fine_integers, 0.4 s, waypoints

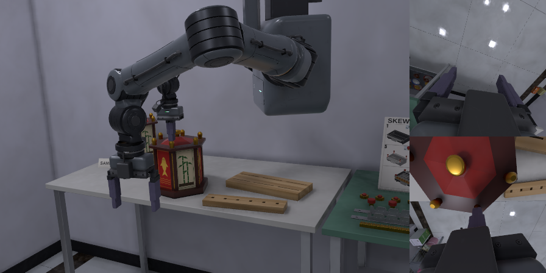R 384 -344 247, 0 0 -100, -94 34 0, 0. L 441 329 243, 0 0 -100, 94 -34 0, 94. Base. Camera 282 1315 628, -2 -97 -23, -100 3 -5
38447,-34427,24709,-18073,25649,49,0,44139,32858,24338,25739,18002,1,9400,0,0,0

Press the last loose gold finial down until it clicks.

38450,-34403,25921,-18078,25685,95,4000,44013,32983,24322,25751,18009,-4,9400,10,8,2
